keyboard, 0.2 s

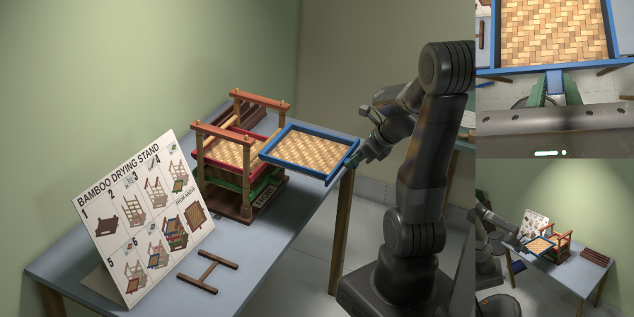R 313 1004 1420, -50 81 30, 51 0 86, 26. Base. Camera 1253, 0 57 82, 100 1 0

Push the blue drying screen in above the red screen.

> a2 w1 x26
